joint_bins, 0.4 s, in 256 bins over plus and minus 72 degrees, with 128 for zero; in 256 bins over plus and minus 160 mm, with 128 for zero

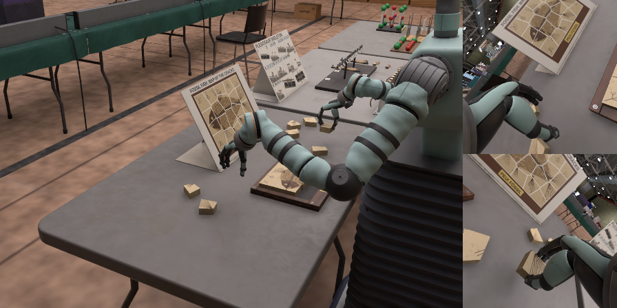R joints 10 43 -26 129 41 -100 84, 398 -243 77, 0 -1 -100, 99 -14 0, 35, tips 12 16 104, 17 63 106, 3 63 105. L joints 23 41 -8 100 68 -83 24, 521 303 104, 0 0 -100, -94 34 -1, 56, tips 13 -5 105, 18 -73 105, 3 -74 106. Torso joints 253. Base. Camera -55 1443 771, 41 -80 -44, -88 -47 2

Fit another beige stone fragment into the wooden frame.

142 131 112 125 136 151 93 64 128 128 128 128 128 128 128 128 128 128 128 128 128 128 128 128 176 128 128 128 128 128 128 128 128 128 128 128 128 128
